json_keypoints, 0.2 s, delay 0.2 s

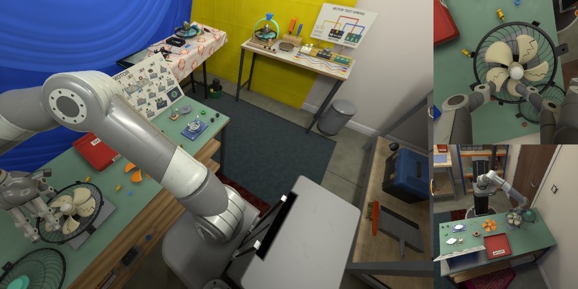R 583 337 159, -1 0 -100, -94 35 1, 39, tips 0 -32 176, 30 125 157, 0 30 178, -30 123 158. Base. Camera -14 100 778, 37 -46 -81, -78 -63 0
{"arm": {"points": [583.6, 337.1, 279.0, 610.5, 326.5, 158.8, 555.0, 347.5, 159.1], "thumb": [0.0, -32.3, 175.9], "index": [30.3, 124.7, 157.0], "middle": [0.0, 30.4, 177.9], "ring": [-30.3, 123.5, 158.2]}, "base": [0.0, 0.0, 0.000]}

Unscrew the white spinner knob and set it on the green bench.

{"arm": {"points": [557.6, 326.9, 277.9, 582.1, 308.0, 157.7, 532.0, 346.0, 158.0], "thumb": [0.0, -34.4, 175.8], "index": [30.3, 123.8, 157.0], "middle": [0.0, 31.9, 177.8], "ring": [-30.3, 124.5, 157.3]}}
